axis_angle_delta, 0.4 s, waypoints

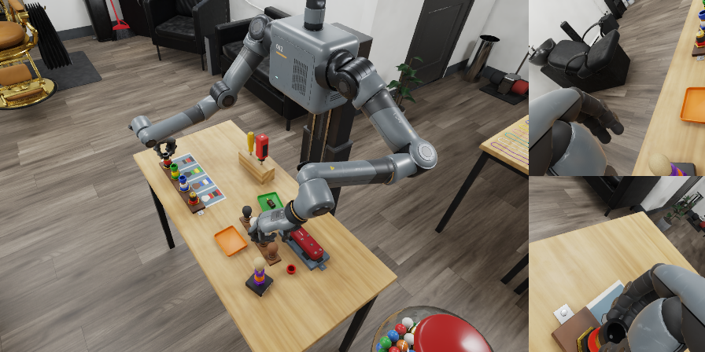R 511 -391 84, 11 3 -99, -95 -30 -12, 23, tips 17 26 123, 25 66 124, 6 66 124, -13 42 57. L 469 371 288, 0 0 -100, -76 65 0, 58, tips 17 -10 124, 27 -84 125, 6 -85 125, -13 -40 66. Base. Camera 813 811 1064, -42 -59 -69, -82 57 1

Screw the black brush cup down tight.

right position: 0.0 0.2 -0.2; rotation: 0.03 0.04 -1.00 10.0; gripper: 0.8; thumb: 0.8 4.6 -2.5; index: -0.2 -2.4 -1.0; middle: 0.0 -2.4 -1.2; ring: 0.0 -0.1 0.1
left position: 0.0 -0.1 0.0; rotation: 0.54 0.83 -0.12 0.1; gripper: 5.8; thumb: 0.0 0.0 0.0; index: 0.0 0.0 0.0; middle: 0.0 -0.1 0.0; ring: 0.0 0.0 -0.1
base: 0.0 0.0 0.0
